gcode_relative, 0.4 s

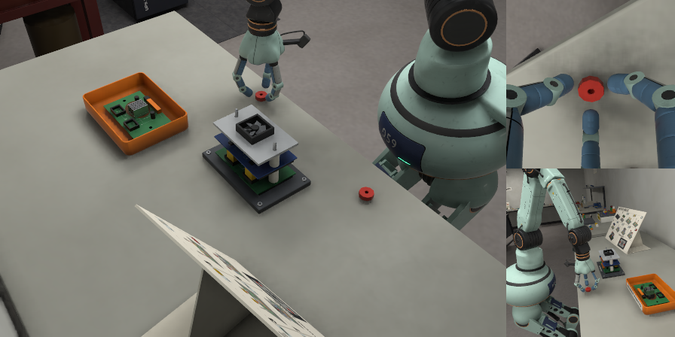R 276 -208 27, 0 0 -100, 77 64 0, 38, tips 0 -27 147, 24 13 146, -23 14 146. Base. Camera 751 629 732, -34 -63 -70, -88 48 0

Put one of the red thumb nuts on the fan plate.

G91 G1 X0.2 Y-0.2 Z-7.0 A0.0 B0.0 C0.0 S38.5
